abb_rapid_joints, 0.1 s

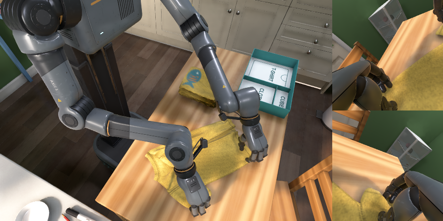R joints 12 14 -21 84 -14 -68 58, 600 -242 818, 0 0 -100, 87 -49 0, 28, tips 17 25 123, 26 69 124, 6 69 124, -15 69 121. L joints 43 13 -50 58 31 -43 18, 676 3 817, 1 -1 -100, -86 51 -2, 28, tips 17 -25 123, 26 -69 124, 6 -69 124, -15 -69 121. Torso joints 735. Base. Camera 626 -442 1541, -34 49 -80, 83 56 -1
T_ROB_R: MoveAbsJ [12.1,13.5,-20.8,84.1,-13.7,-68.2,57.8], vmax, fine, tool0;
T_ROB_R: g_MoveTo 27.6;
T_ROB_R: Set_thumb [17.0,24.7,123.1];
T_ROB_R: Set_index [25.5,69.0,124.5];
T_ROB_R: Set_middle [5.6,68.6,124.3];
T_ROB_R: Set_ring [-14.6,69.0,120.7];
T_ROB_L: MoveAbsJ [42.8,13.0,-50.1,58.4,30.6,-42.8,17.9], vmax, fine, tool0;
T_ROB_L: g_MoveTo 27.8;
T_ROB_L: Set_thumb [16.7,-24.6,123.2];
T_ROB_L: Set_index [25.5,-68.7,124.5];
T_ROB_L: Set_middle [5.6,-69.0,124.4];
T_ROB_L: Set_ring [-14.5,-68.8,121.4];
Set_torso [735.4];
Set_base [0.0,0.0,0.0];

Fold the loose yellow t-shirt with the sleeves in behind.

T_ROB_R: MoveAbsJ [12.2,13.5,-20.9,83.5,-13.8,-67.8,57.9], vmax, fine, tool0;
T_ROB_R: g_MoveTo 28.1;
T_ROB_R: Set_thumb [17.1,24.6,123.1];
T_ROB_R: Set_index [25.6,68.5,124.5];
T_ROB_R: Set_middle [5.6,68.8,124.4];
T_ROB_R: Set_ring [-14.9,68.9,120.8];
T_ROB_L: MoveAbsJ [42.9,12.9,-50.2,58.1,30.7,-42.7,17.8], vmax, fine, tool0;
T_ROB_L: g_MoveTo 28.6;
T_ROB_L: Set_thumb [16.9,-24.5,123.3];
T_ROB_L: Set_index [25.1,-69.4,124.3];
T_ROB_L: Set_middle [5.6,-69.1,124.7];
T_ROB_L: Set_ring [-14.1,-68.9,121.4];
Set_base [0.2,0.0,0.0];
